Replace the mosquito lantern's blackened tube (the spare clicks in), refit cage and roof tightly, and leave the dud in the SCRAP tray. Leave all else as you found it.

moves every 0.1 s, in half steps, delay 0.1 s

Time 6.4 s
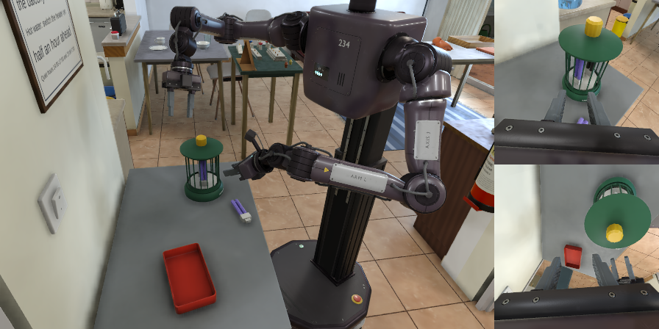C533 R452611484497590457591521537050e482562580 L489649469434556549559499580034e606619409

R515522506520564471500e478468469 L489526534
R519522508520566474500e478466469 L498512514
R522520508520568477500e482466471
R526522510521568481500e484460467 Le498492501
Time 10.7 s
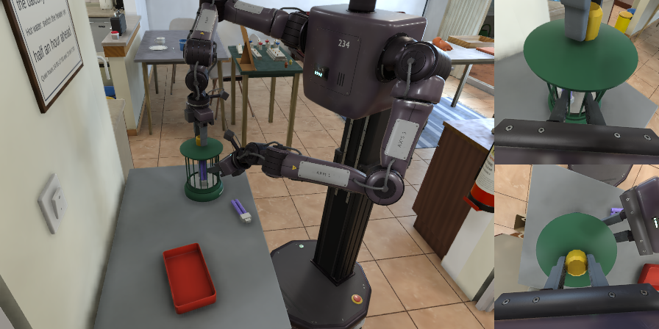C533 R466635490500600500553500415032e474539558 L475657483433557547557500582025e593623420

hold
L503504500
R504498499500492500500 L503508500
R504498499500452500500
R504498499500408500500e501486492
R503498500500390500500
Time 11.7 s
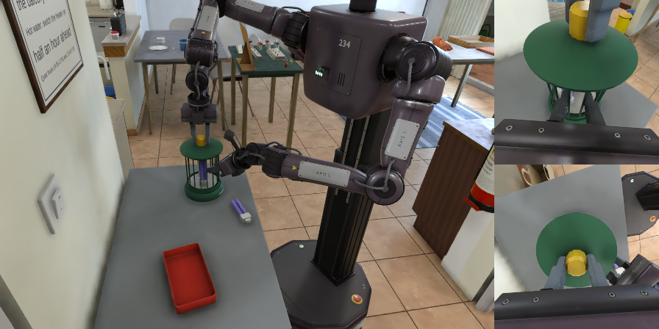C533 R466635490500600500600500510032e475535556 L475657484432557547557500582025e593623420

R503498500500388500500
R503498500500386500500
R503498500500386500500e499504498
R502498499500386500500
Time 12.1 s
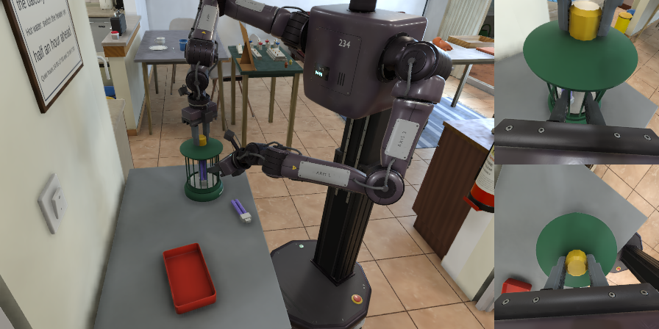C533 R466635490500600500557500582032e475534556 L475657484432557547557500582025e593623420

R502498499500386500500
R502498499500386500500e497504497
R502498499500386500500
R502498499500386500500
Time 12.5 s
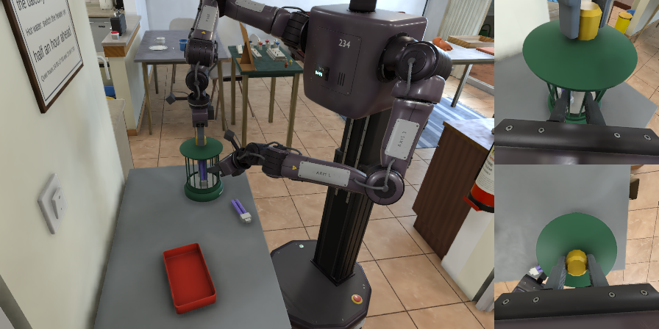C533 R466635490500600500475500597032e475534556 L475657484432557547557500582025e593623420

R502498499500386500500e499502498
R502498499500388500500
R504498499500386500500
R504498499500386500500e499502498
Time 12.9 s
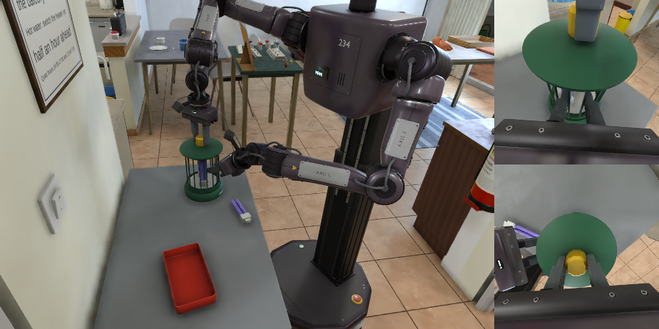C533 R466635490500600500406500534032e475534556 L475657484432557547557500582025e593623420

R504498499500388500500
R504498499500386500500
R504498499500386500500e499504498
R504498499500386500500
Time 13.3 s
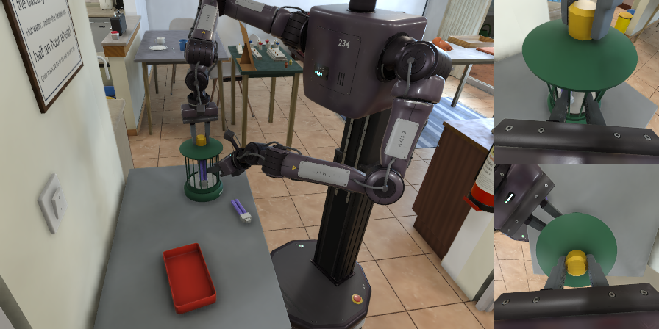C533 R466635490500600500413500451032e475534556 L475657484432557547557500582025e593623420

R504498499500386500500
R504498499500386500500
R504498499500394500515
R504498499500434500500
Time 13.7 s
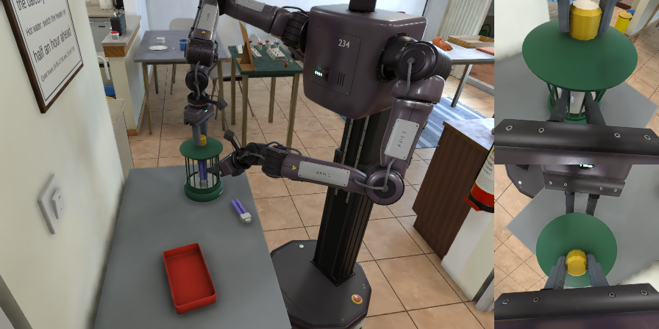C533 R466635490500600500477500403032e475532556 L475657484432557547557500582025e593623420

R506498501500476500500
hold
R503498500500508500500
R502498499500550500500e497504497
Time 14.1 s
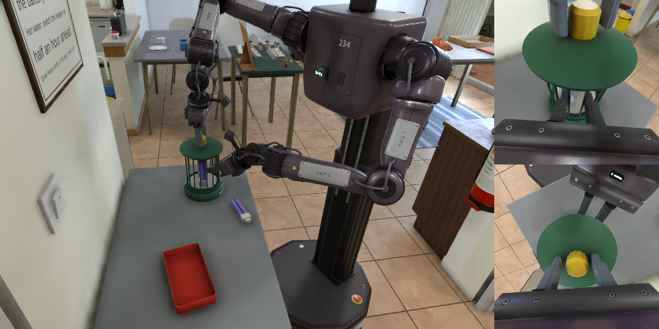C533 R466635490500600500486500401047e475532556 L475657484432557547557500582025e593623420

R502498499500596500500
R503500500500616500500
R503500500500620500500e497516503
R503498500500620500500
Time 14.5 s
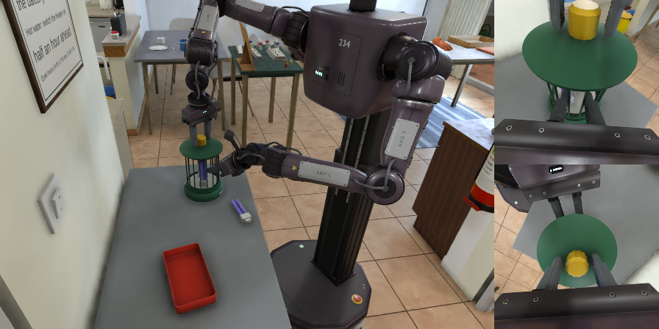C533 R466635490500600500419500441047e475535557 L475657484432557547557500582025e593623420

R502498499500618500500
R503500500500618500500
R503500500500620500500e497512500
R503498500500620500500
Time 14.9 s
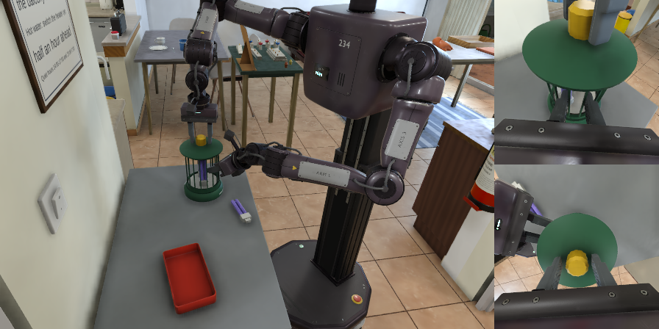C533 R466635490500600500404500527047e474539558 L475657484432557547557500582025e593623420

R502498499500620500500
R503500500500618500500
R502498499500618500500e497508497
R503498500500620500500
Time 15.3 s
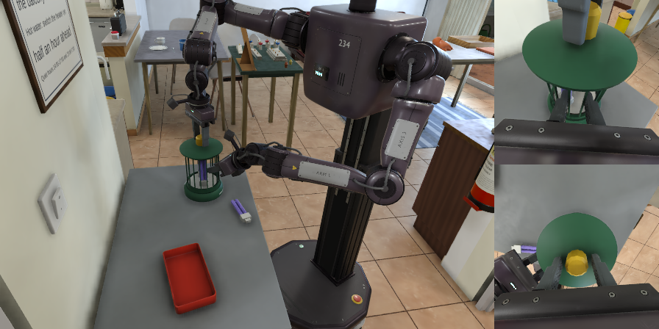C533 R466635490500600500461500592047e474542559 L475657484432557547557500582025e593623420

R503498497500618500500e499494493
R503500500502618499500
R502498499500620500500e499504498
R503498500500620500500e500494497
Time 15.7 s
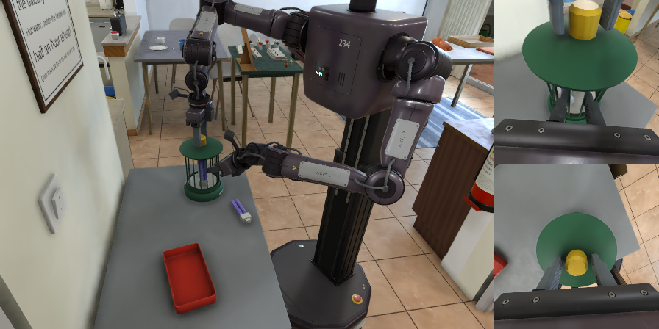C533 R466635490500600500548500588047e474542559 L475657484432557547557500582025e593623420

R503498500500618500500
R503498500500618500500e499500496
R503500500502620499500
R503498497500620500500e499492493
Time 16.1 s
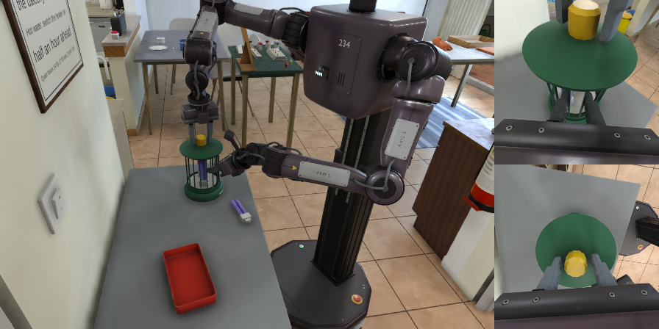C533 R466635490500600500596500529047e474541559 L475657484432557547557500582025e593623420

R502500499500620500500
R502498499500618500500
R503498500500618500500e497512497
R503498500500618500500
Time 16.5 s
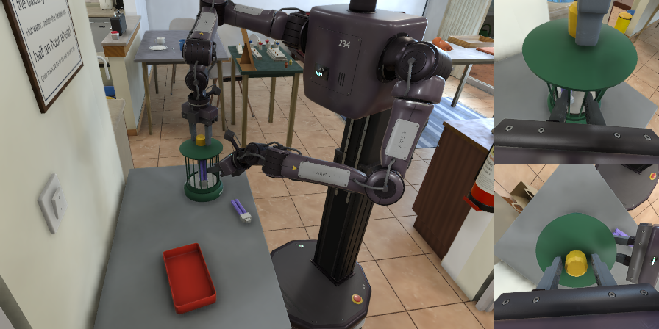C533 R466635490500600500582500443047e474542559 L475657484432557547557500582025e593623420

R503498500500612500475
R503500500500570500500
R503500500500524500500
hold
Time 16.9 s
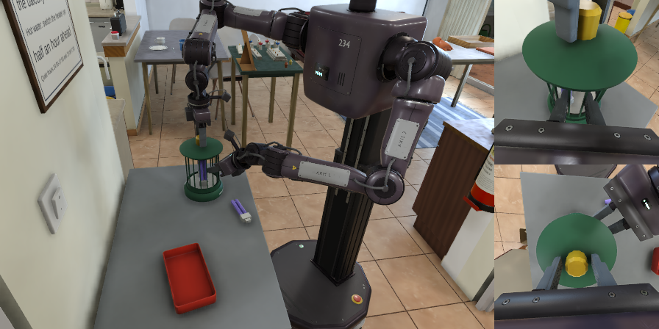C533 R466635490500600500531500405047e473545560 L475657484432557547557500582025e593623420

hold
hold
hold
hold
R502498499500450500500e500488490
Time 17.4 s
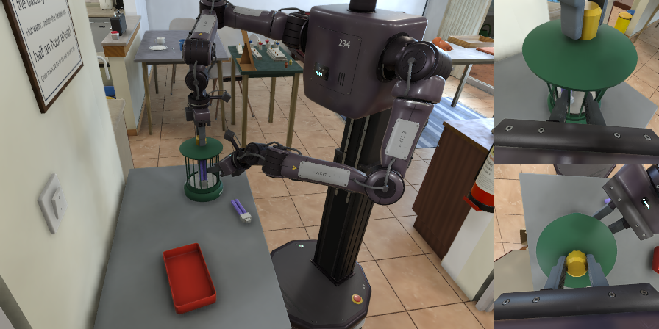C533 R466635490500600500531500405032e473545560 L475657484432557547557500582025e593623420

R502498499500400500500e502466486
R503498497500382500500
R503498497500382500500e501478489
R503498497500382500500
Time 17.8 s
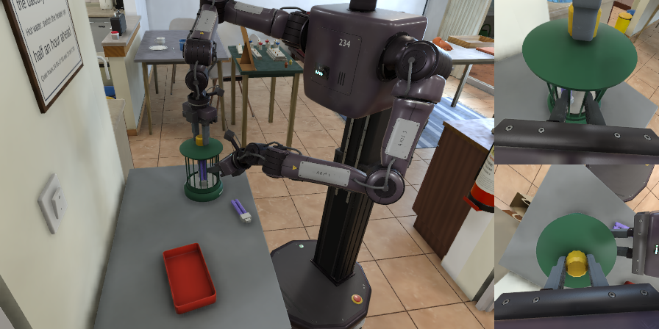C533 R466635490500600500590500457032e474539558 L475657484432557547557500582025e593622420

R504498499500382500500
R504498499500382500500
R504498499500380500500
R504498499500380500500
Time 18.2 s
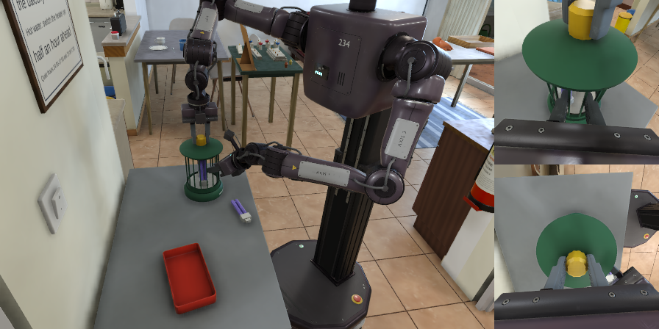C533 R466635490500600500590500544032e474537558 L475657484432557547557500582025e593622420

R504498499500382500500e503480487
R504498499500382500500
R506498498500382500500
R504498499500380500500
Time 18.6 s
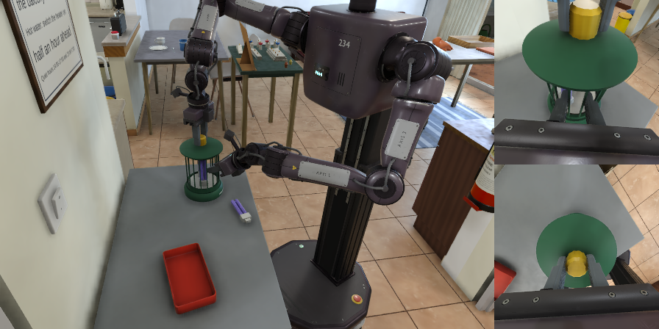C533 R466635490500600500522500598032e475533556 L475657484432557547557500582025e593623420

R504498499500380500500e497510503
R504498499500382500500
R504498499500382500500 L503508497
R504498499500380500500e498502501
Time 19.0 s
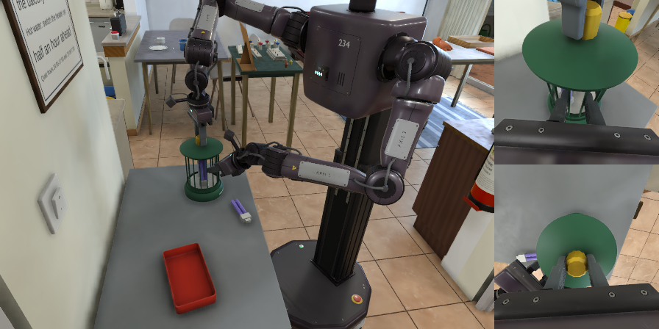C533 R466635490500600500446500584032e475534556 L475657484432557547557500582025e593623420

R504498499500382500500
R504498499500382500500
R503498500500380500500e499502498
R503498500500382500500
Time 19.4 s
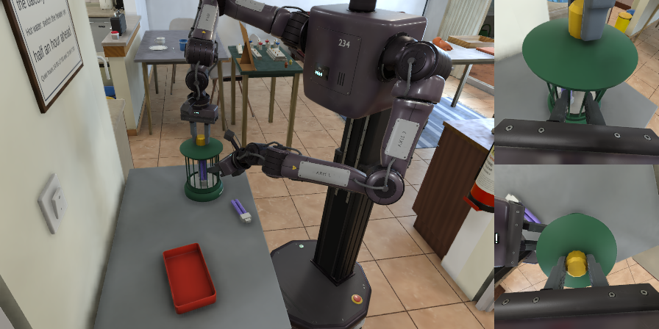C533 R466635490500600500400500498032e475534556 L475657484432557547557500582025e593623420

R503498500500382500500e499504498
R503498500500382500500
R503496500500380500500
R503496500500382500500
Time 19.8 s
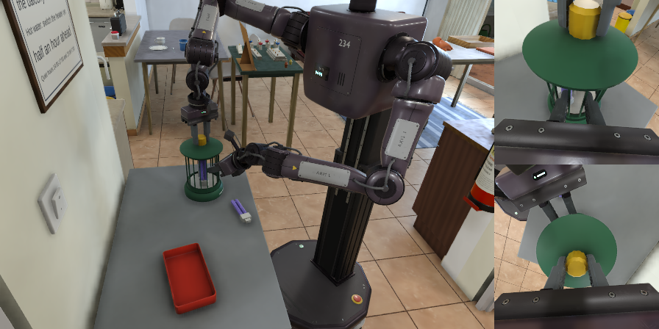C533 R466635490500600500439500421032e475533556 L475657484432557547557500582025e593623420

R503496500500390500515
R503496500500430500500
hold
R502498499
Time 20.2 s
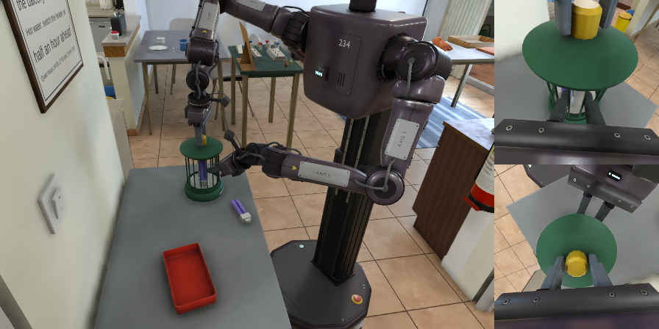C533 R466634490500600500488500401046e475531556 L475657484432557547557500582025e593623420

R502500499500508500500
R502500499500550500500
R503498500500596500500
R503498500500616500500
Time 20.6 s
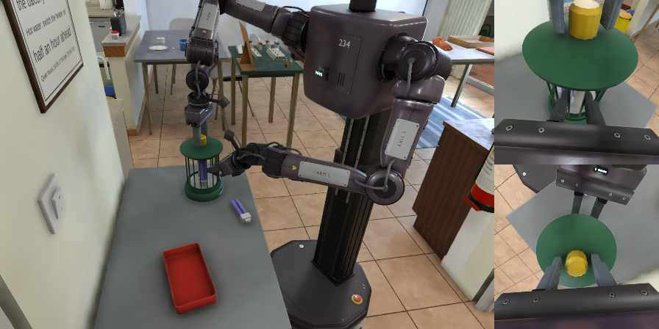C533 R466634490500600500453500412047e475533556 L475657484432557547557500582025e593623420

R503500500500618500500e496516501
R503500500500618500500
R502498499500620500500
R502498499500620500500e497514500
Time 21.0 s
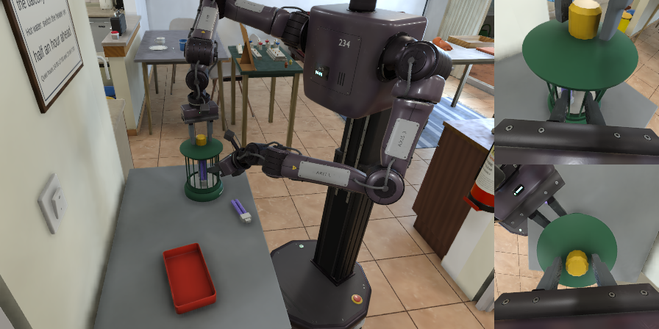C533 R466635490500600500402500482047e474537558 L475657484432557547557500582025e593622420

R502498499500618500500
R503498500500618500500
R503498500500620500500e497512497
R502500499500620500500
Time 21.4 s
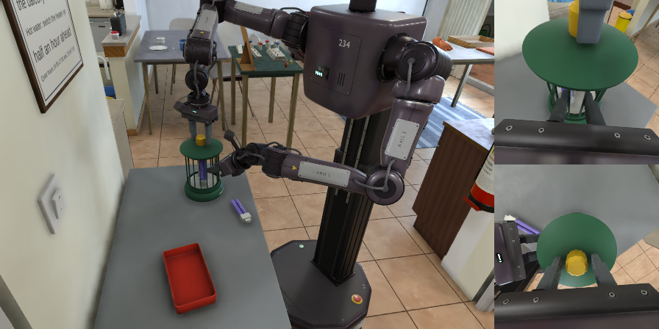C533 R466634490500600500425500566047e474540559 L475657484432557547557500582025e593623420

R502500499500618500500
R503500500500618500500e499500493
R504498499500620500500
R503496497500620500500e499500496
